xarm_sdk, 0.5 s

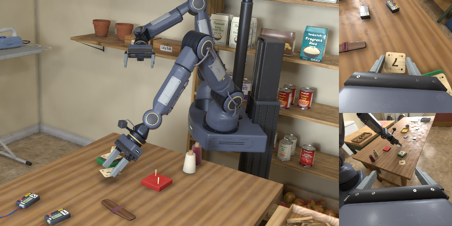R 431 -23 288, 6 89 -46, 99 -9 -5, 110. L 524 546 50, 62 29 -72, 42 -91 0, 60. Camera 468 1885 738, -9 -94 -33, -99 8 7
right.set_servo_cartesian([430.8, -23.1, 287.6, -174.3, -62.4, 79.6])
right.set_gripper_position(850)
left.set_servo_cartesian([523.9, 546.2, 50.3, -179.9, -43.6, 24.9])
left.set_gripper_position(462)

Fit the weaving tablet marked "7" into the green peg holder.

right.set_servo_cartesian([430.9, -23.2, 287.5, -174.4, -62.5, 79.7])
left.set_servo_cartesian([523.2, 481.2, 68.2, -180.2, -43.5, 33.2])
left.set_gripper_position(439)
